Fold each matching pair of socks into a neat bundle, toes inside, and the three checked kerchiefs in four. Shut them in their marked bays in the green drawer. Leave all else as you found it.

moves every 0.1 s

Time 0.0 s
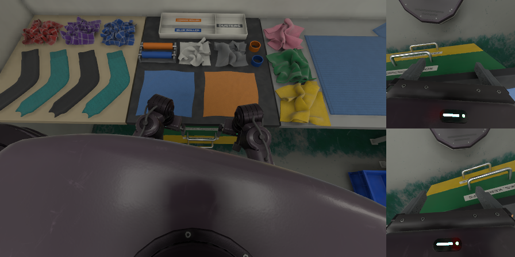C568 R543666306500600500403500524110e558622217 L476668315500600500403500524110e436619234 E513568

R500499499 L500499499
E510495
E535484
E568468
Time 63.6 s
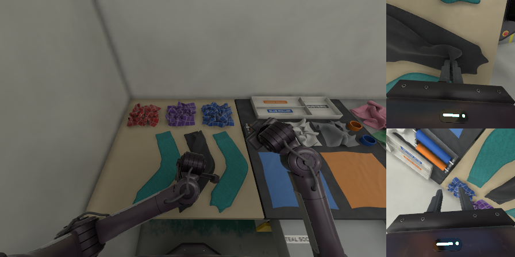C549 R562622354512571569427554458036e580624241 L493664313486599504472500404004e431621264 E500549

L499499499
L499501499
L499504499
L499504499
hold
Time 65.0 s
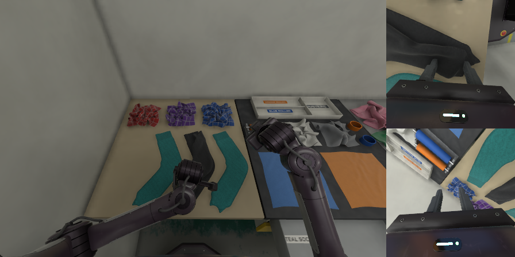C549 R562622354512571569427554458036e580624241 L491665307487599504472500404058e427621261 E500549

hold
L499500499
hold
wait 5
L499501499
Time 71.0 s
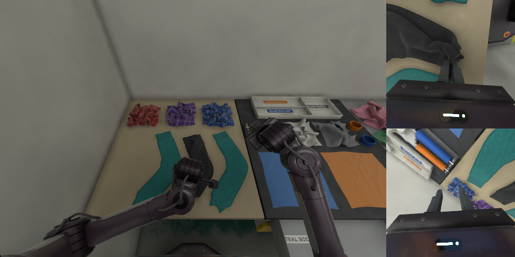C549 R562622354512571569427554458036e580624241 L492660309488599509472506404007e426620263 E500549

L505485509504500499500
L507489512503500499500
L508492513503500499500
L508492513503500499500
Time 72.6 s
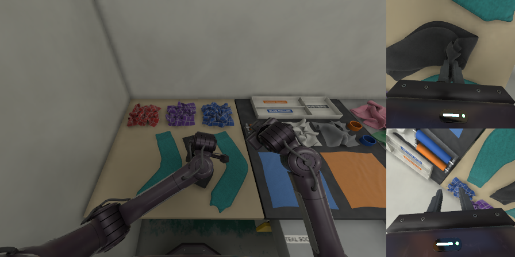C549 R562622354512571569427554458036e580624240 L503659330487599505472501404007e446619271 E500549

L501505505
hold
hold
hold
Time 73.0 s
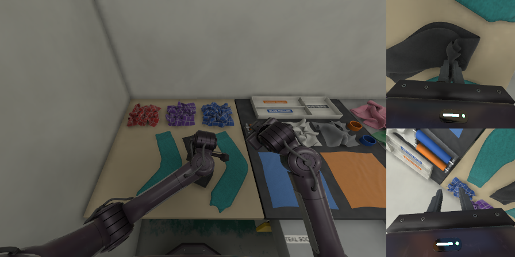C549 R562622354512571569427554458036e580624241 L503660331487599504472500404007e448619272 E500549

L501499504500500500540
L502499508500500500540
L503499510500500500540
L502500509500500500540
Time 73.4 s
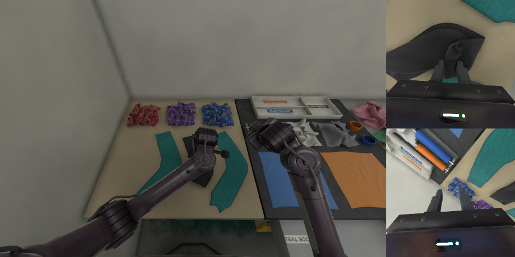C549 R562622354512571569427554458036e580624240 L504660335486599503472500404034e451618273 E500549

L502499509500500500531
L502499508
L502499505
hold
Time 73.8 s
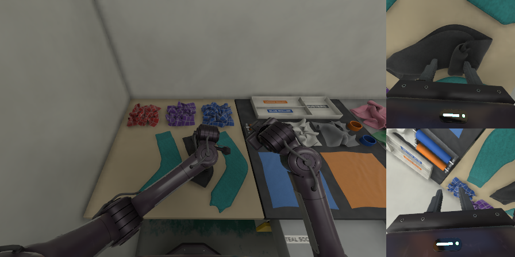C549 R562622354512571569427554458036e580624240 L505660338486599503472499404058e454617274 E500549

hold
hold
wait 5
Le501503494
hold
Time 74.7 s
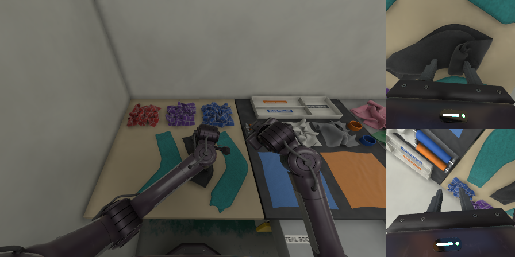C549 R562622354512571569427554458036e580624240 L505660338486599503472499404058e454617273 E500549

Le501505491
hold
Le502504492
hold
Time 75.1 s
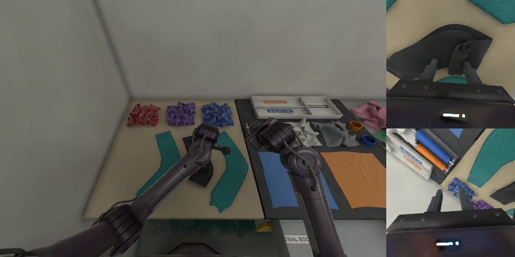C549 R562622354512571569427554458036e579624240 L505660338486599503472499404058e454619270 E500549

L499502498e502502493
L499504497e502502493
L499505496
L498505497
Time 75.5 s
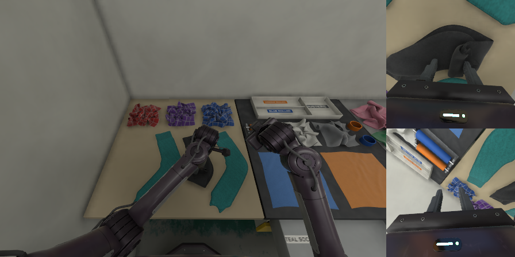C549 R562622354512571569427554458036e580624240 L505662337486599503472500404058e455620267 E500549

L499504502501500499500
L501502508502500499500
L502500512503500499500
L502500513
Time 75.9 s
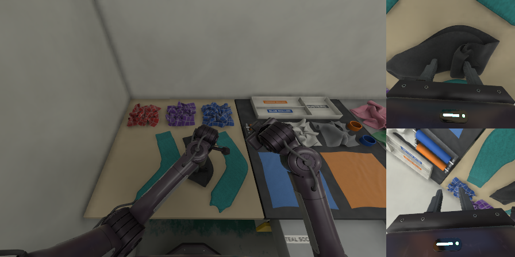C549 R562622354512571569427554458036e580624241 L506663341487599506473502404058e456620268 E500549

L502499513503500499500
L503499513
L503500512503500500500
L502499513503501499500
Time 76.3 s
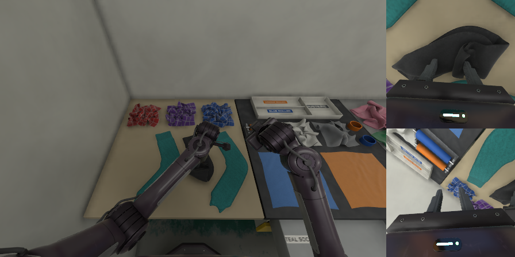C549 R562622354512571569427554458036e580624240 L508663347488599509472506404058e458618271 E500549

L501499512503500499500
L501499512503500499500
L502499512503500499500
L502499512504500499500
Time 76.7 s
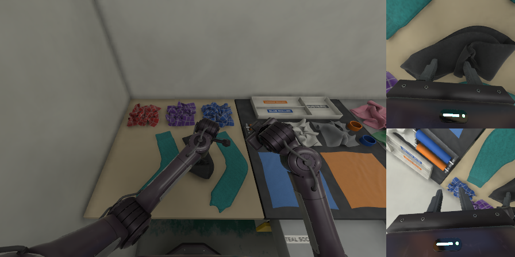C549 R562622354512571569427554458036e580624240 L509663353489599513472510404058e459616274 E500549

L502499511504500499500
L501499511503500499500
L500499508502500499500
hold
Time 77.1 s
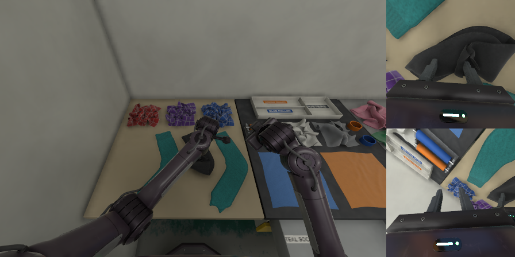C549 R562622354512571569427554458036e580624240 L509662357490598516472513405058e460615275 E500549

hold
hold
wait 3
L498480499506500498500
L494462498511500497500
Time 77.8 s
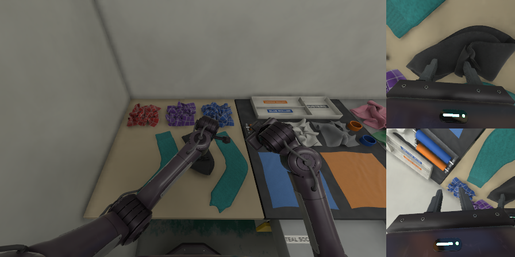C549 R562623354512571569427554458036e579624240 L509659357491598520473517405058e458615274 E500549

L484469490509500498500
L473484482505500499500
L468492479503500499500
L468493479502500499500
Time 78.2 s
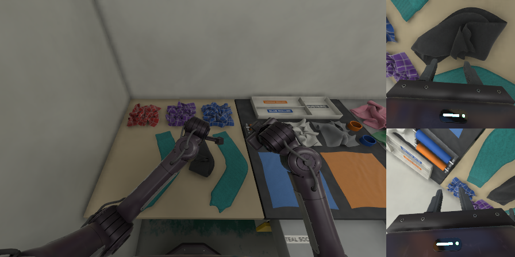C549 R562622354512571569427554458036e580624240 L499650351494595530473527408058e446621268 E500549

L468493479
L468493478502500500500
L468493478
L468493479502500500500
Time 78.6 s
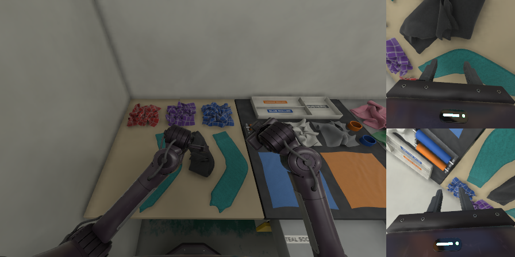C549 R562622354512571569427554458036e580624240 L486647342495594532473530408058e434624258 E500549

L467496478500500500500
L466500477
L466501477498499501500e488503468
L466501477e490502468
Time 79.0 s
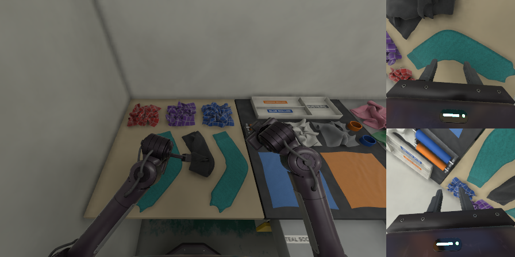C549 R562622354512571569427554458036e580624241 L471646332495595532473530408058e426625245 E500549

L466501476498500501500e491500468
L465501476498500501500e493498468
L465501477498500501500e496497468
L466501477498500501500
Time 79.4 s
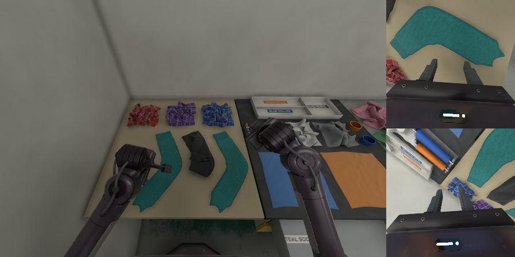C549 R562622354512571569427554458036e580624241 L456647322494595529473527408058e423624230 E500549

L467501477498500501500
L469501478
L480501486
hold
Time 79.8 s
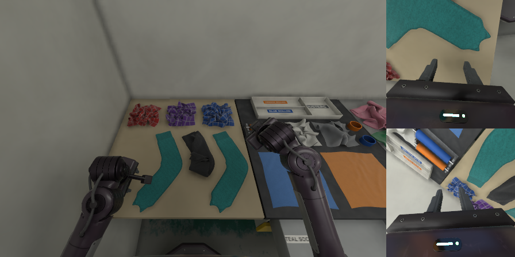C549 R562622354512571569427554458036e580624241 L444647314494596528473525407058e426623217 E500549

L499500500499500500500
L500499500
hold
B500500501
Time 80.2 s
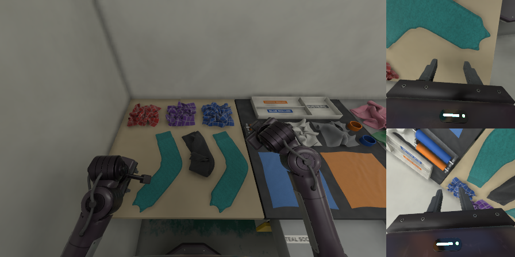C549 R562622354512571569427554458036e580624241 L443647314494596527473524407058e426623217 E500549

B501499510
L500500499 B503498526
B505497543
B507497555
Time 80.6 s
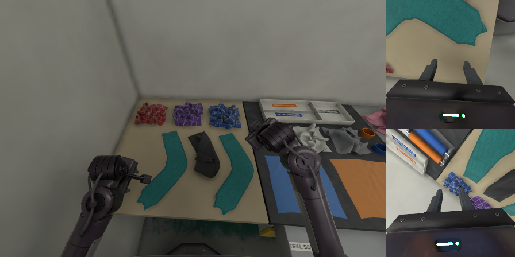C549 R562622354512571569427554458036e580624241 L443647315494596527473524407058e426623218 E500549

B508497562
B508497561
B506497554
B505498542
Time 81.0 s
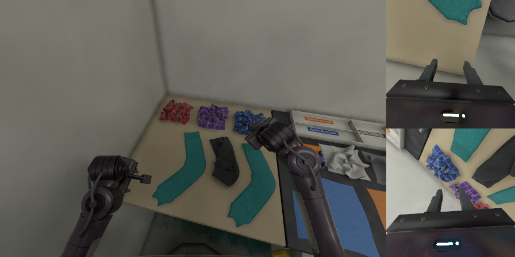C549 R562622354512571569427554458036e580624241 L444647314494596527473524407058e426623217 E500549

B503499526
hold
hold
hold
